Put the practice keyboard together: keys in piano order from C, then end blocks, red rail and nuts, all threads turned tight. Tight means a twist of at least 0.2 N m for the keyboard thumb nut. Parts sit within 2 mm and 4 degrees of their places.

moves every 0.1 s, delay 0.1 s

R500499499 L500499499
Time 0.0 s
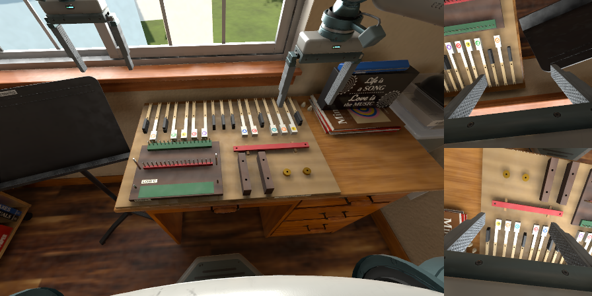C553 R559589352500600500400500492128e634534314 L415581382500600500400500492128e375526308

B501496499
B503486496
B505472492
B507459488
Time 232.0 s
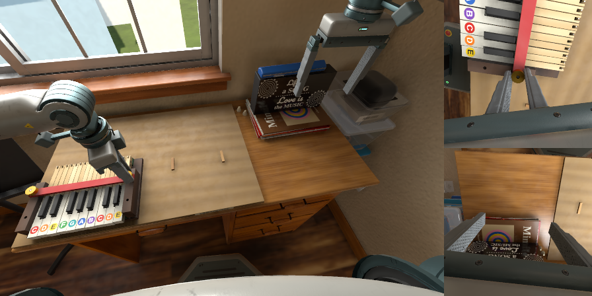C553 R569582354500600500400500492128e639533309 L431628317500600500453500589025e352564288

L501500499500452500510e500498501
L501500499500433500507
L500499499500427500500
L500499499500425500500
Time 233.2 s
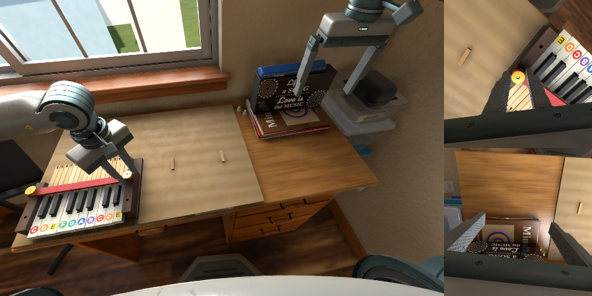C553 R569581354500600500400500492128e639533309 L432628317500600501456501410032e352565288

L500500499500424499500
L500499499501425500500e500502501
L500499499501425500500
L500499499500425500500
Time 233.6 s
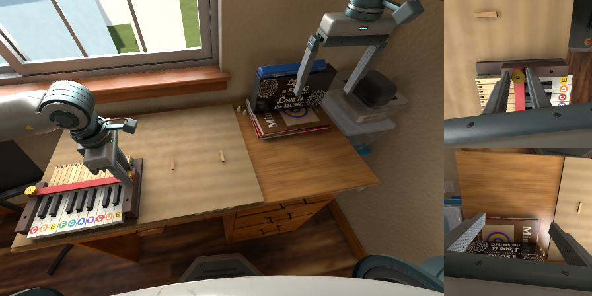C553 R569581354500600500400500492128e639533309 L431628317500600501538501407032e352566288

L500500499500424499500
L500500499500424499500e501503500
L500499499500424500500
L500499499500424500500
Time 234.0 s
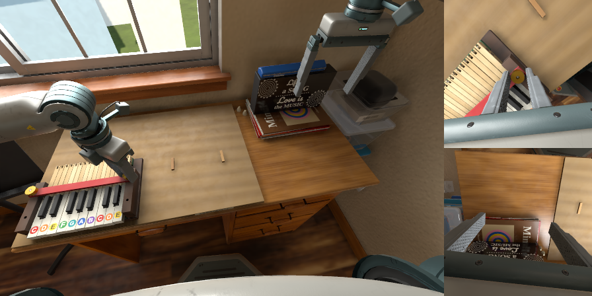C553 R569582354500600500400500492128e639533309 L431629316500600500594500467032e352567288

L500499499500424500500e502501502
L500499499500424500500
L500499499500425500500
L500499499500425500500
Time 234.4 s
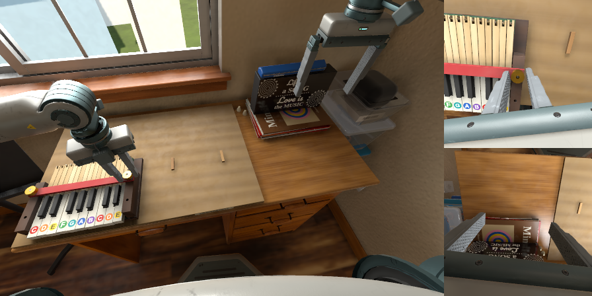C553 R569581354500600500400500492128e639533309 L431628317500600500587500550032e352567288

L500500499500424500500e500502500
L500500499500426500484
L500499499500458500500
L500499499500504500500
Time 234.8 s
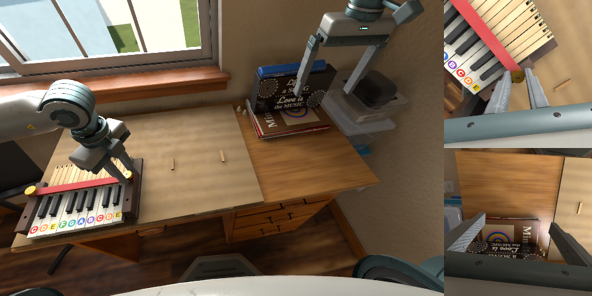C553 R569581354500600500400500492128e639533309 L431628317500600500522500598025e352568288

L500499499500544500500
L500499499500566500500e500497501
L500499499500573500500
L500499499500575500500
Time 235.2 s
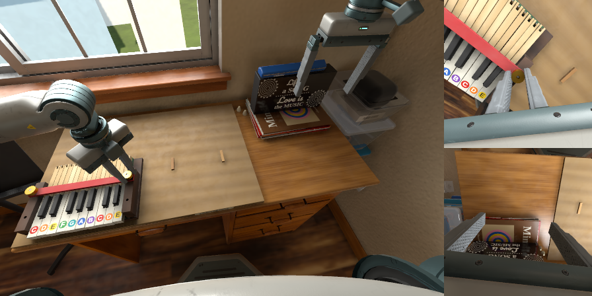C553 R569581354500600500400500492128e639533309 L431628316500600499560501580025e352569288

L500499499500575500500
L500499499501576500500e500497500
L500499499501576500500
L500499499501576500500
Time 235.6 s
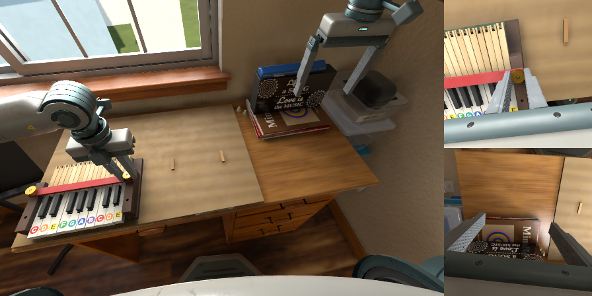C553 R569582354500600500400500492128e639533309 L431629316500600500600500508025e352568288

L500499499500576501500e499496501
L500499499500576501500
L500499499500576501500
L501499499500576501500
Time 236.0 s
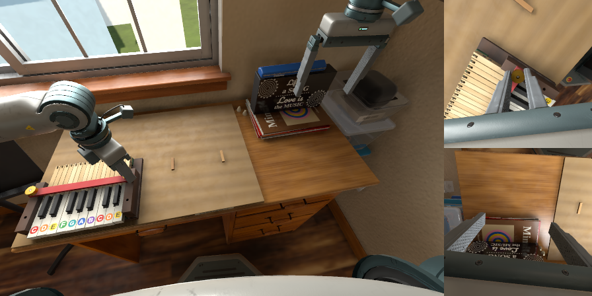C553 R569582354500600500400500492128e639533309 L431629316500600501572501430025e352566288

L501499499500576500500e501498501
L501499499500576500500
L501499499500576500500
L501499499500576500500e499495500
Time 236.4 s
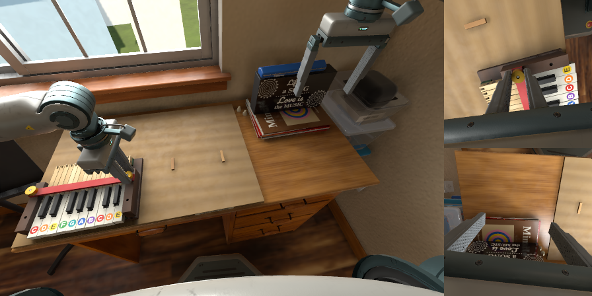C553 R569581354500600500400500492128e639533309 L431629316500600501506501400025e352566288

L501499499500575500500
L501499499500575500500
L501499499500576500500
L501499499500576500500
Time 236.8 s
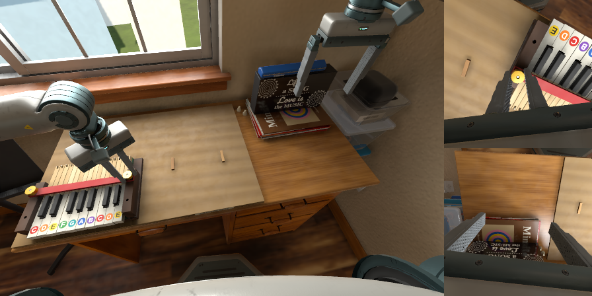C553 R569581354500600500400500492128e639533309 L431629317500600501422501437025e352565287

L501499499500576501500e500498502
L501499499500576501500
L501499499500576501500
L500499499500576500500e502497502
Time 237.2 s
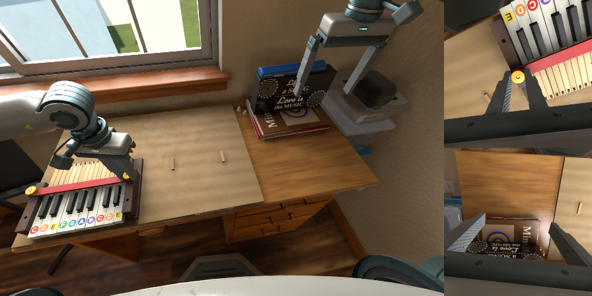C553 R569582354500600500400500492128e639533309 L432629317500600500402500518025e352564287

L500499499500576500500
L500499499500554500500
L500499499500510500500
L500499499500466500510e501499501
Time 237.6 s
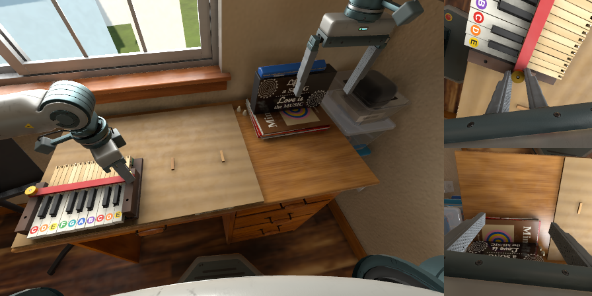C553 R569582354500600500400500492128e639533309 L431629317500600500439500579025e352564288

L500499499500439500507
L500499499500428500500
L500499499500425500500
L500499499500425500500e501502501
